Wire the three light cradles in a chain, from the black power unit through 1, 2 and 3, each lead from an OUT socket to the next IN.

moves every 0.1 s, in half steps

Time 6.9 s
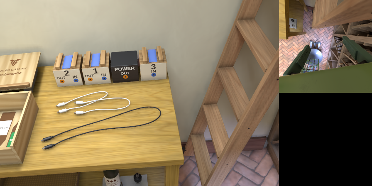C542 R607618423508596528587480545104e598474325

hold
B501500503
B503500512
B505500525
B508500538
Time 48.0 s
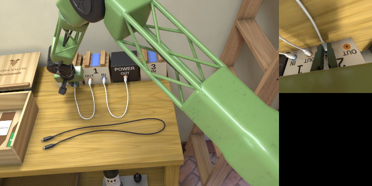C542 R418708493498589545400500496012e474565410

R499500513
R500500512
R500500512
R501500516
R498500520
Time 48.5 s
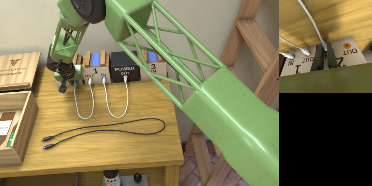C542 R417708495498590544400500496012e475567411

R498498520
R498498520
hold
hold
hold
R500500504
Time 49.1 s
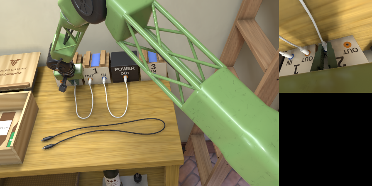C542 R417708496498590544400500496012e475567412

R499500498
R501500497
hold
hold
R502500499500500500513
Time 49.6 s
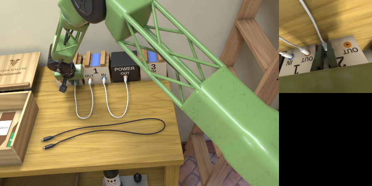C542 R417708496498589545400500495012e475567412

hold
R500500500
hold
hold
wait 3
R500474481502494499500
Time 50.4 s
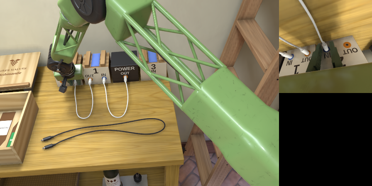C542 R417708496498589545400500495025e475567411

R499452458502484499500
R495448439504466495500
R492466432505448492500
R489482427505438492500
R490486425503436493500
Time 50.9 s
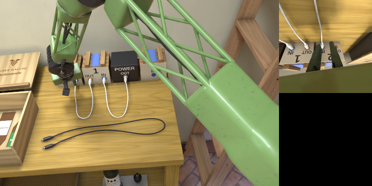C542 R416698480485588545408505461025e477552402

R489496424501436494500
R488502422500436496500
R489502419498436497500
R487502420496438498500
R490502425496442498500
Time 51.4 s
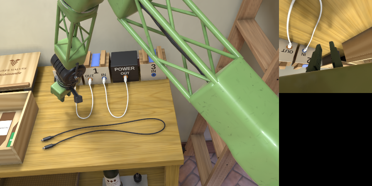C542 R412697460466589531446508416025e480544398

R493502429497444499500
R490504428496444500500
R489502424493440500500
R488502422494436499500
R488504422494436499500
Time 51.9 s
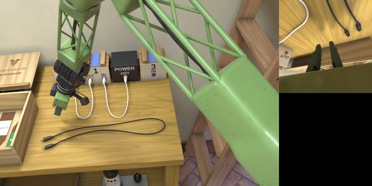C542 R410698440457590506498505400025e481541396

R488508425494438499500
R486512430494442499500
R485520443494456499500
R482530461494474499500
R486526478497488499500
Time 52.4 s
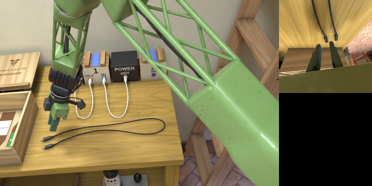C542 R406702423460590483541501409025e476546395

R491514489
R497504495500498500500
hold
hold
hold
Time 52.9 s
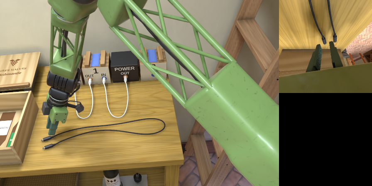C542 R405704422461590482543501410025e475547395

R491516501499506498500
R482534502501510497500
R480542498501508497500
R483534496502506499500
R488528496
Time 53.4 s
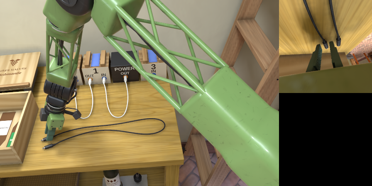C542 R401712421462591485538500407025e470553395

R491522496
R496510498
hold
R497502499500500500475
hold
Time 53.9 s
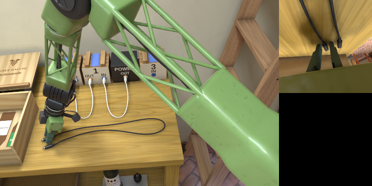C542 R400714421462591485537500407020e469555395

hold
hold
hold
hold
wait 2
R500470504500506500500
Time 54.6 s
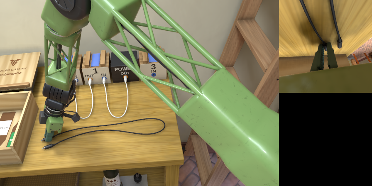C542 R400714421462591485537500407011e469556395

R501442509497512499500
R503434519494522494500
R500454531492532488500
R500468540491538487500
R502476548493540485500
